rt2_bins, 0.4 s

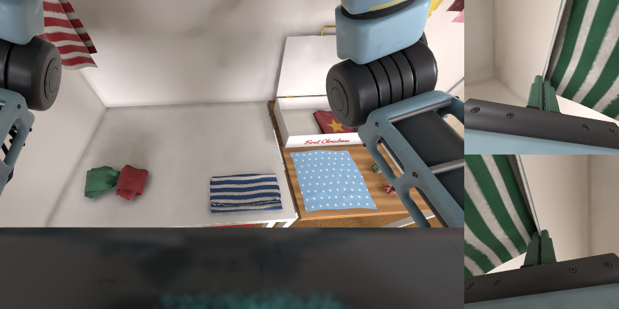R 552 -72 993, 80 5 60, -60 -5 80, 2. L 544 132 996, 80 5 60, 60 5 -80, 2. Base. Head 0 55. Camera 145 0 736, 57 0 -82, 0 -100 0

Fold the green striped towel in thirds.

0 134 110 179 128 132 128 255 134 110 178 128 132 128 255 128 128 128 128 128
